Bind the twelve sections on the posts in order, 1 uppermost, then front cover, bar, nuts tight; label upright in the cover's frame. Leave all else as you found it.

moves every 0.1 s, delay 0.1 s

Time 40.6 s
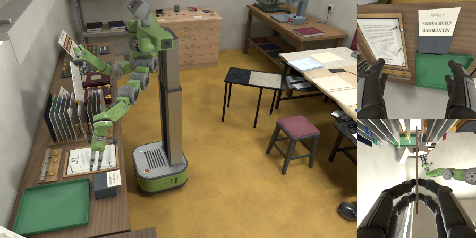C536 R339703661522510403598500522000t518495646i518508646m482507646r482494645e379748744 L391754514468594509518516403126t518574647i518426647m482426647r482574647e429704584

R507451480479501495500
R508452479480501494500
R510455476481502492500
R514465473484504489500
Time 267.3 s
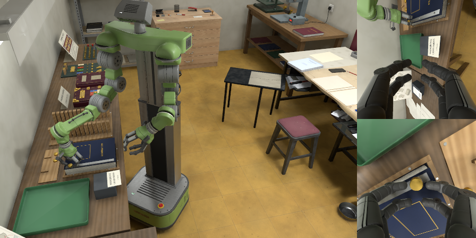C536 R345793541501600505401500517034t519476631i518526630m482519629r482482628e380732606 L437735508427567487566575512020t518518647i518482646m482482646r482518647e485734581

R492499499500444500500r500497501
R493499497500445500500i500499500
R494499496500444500500r500499501
R495500495500444501500
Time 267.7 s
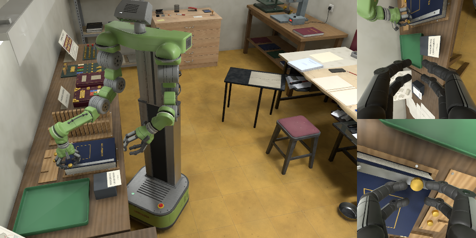C536 R341793540497600504426500433031t519476631i518524630m482523630r482477630e379735605 L437735508427567487566575512020t518518647i518482646m482482646r482518647e485734581

R496500493500445501500
R498499492500444500500
R500499493500444500500
R502499493500444500500
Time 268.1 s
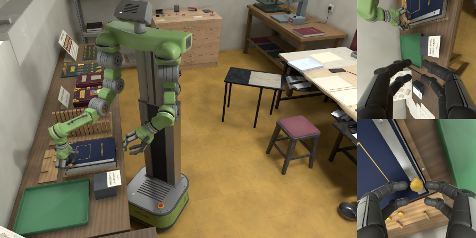C536 R339793536495600500497500400031t519477631i518524631m482523630r482477631e379737604 L437735508427567487566575512020t518518647i518482646m482482646r482518647e485734581

R503500493500444500500
R504499493500444500500
R506500495500445500500
R506499497500451500500
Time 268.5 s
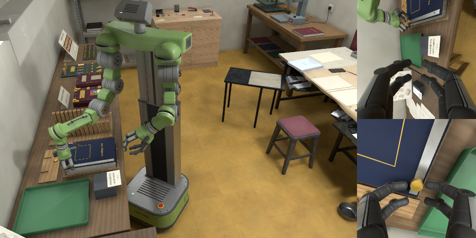C536 R340793533496600497562500422031t519477631i518524631m482523630r482477631e379738603 L437735508427567487566575512020t518518647i518482646m482482646r482518647e485734581

R506499498500460500500
R504499499500476500500
R502499500500491500500
hold
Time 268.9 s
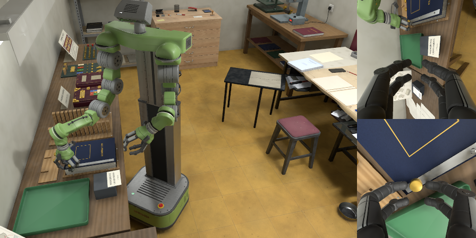C536 R343793532498600495595500469031t519477631i518524631m482523630r482477631e379740603 L437735508427567487566575512020t518518647i518482646m482482646r482518647e485734581

hold
Rt500506500i500494500m500495501r500506500
Rt500511500i500489500m500490501r500511500
Rt500504498i500493497m500493497r500507497
R500500501t500508494i500486491m500486491r500514491
